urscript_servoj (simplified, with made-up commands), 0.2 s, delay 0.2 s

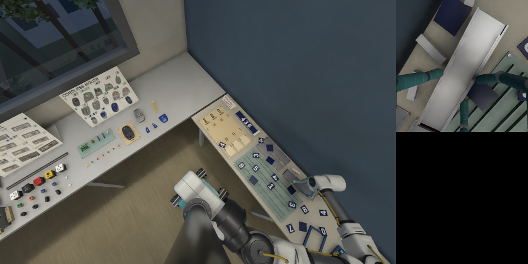R joints 87 63 -119 101 81 -59 -135, 517 -415 28, 1 0 -100, -100 7 -1, 60, tips 0 -43 199, 25 19 191, -28 21 198. Torso joints 453. Base. Camera 20 28 1144, 26 26 -93, 69 -72 -1
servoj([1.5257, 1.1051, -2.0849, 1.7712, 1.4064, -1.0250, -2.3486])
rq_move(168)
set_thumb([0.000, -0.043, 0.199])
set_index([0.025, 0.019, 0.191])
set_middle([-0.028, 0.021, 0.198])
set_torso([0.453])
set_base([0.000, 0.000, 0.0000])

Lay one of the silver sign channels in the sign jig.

servoj([1.5436, 1.0811, -2.0882, 1.8103, 1.3959, -1.0437, -2.2862])
rq_move(190)
set_thumb([0.000, -0.030, 0.197])
set_index([0.024, 0.011, 0.190])
set_middle([-0.024, 0.010, 0.196])
